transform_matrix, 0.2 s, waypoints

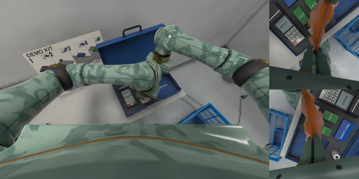R 398 -100 212, -15 8 -99, 46 89 0, 3. L 303 -46 213, 16 -7 -98, -45 -90 -1, 8. Base. Head 0 63. Camera 96 0 670, 45 0 -89, 0 -100 0
right matrix: -0.877 0.456 -0.151 0.398 0.449 0.890 0.080 -0.100 0.171 0.002 -0.985 0.212; gripper: 0.003
left matrix: 0.881 -0.445 0.158 0.303 -0.439 -0.895 -0.073 -0.046 0.173 -0.005 -0.985 0.213; gripper: 0.008
base: 0.000 0.000 0.000
head: -0.001 1.100

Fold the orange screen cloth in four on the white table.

right matrix: -0.879 0.454 -0.148 0.398 0.447 0.891 0.075 -0.100 0.166 0.000 -0.986 0.212; gripper: 0.005
left matrix: 0.877 -0.452 0.160 0.303 -0.448 -0.892 -0.066 -0.046 0.172 -0.013 -0.985 0.213; gripper: 0.005
base: 0.001 -0.002 -0.105
head: -0.009 1.092
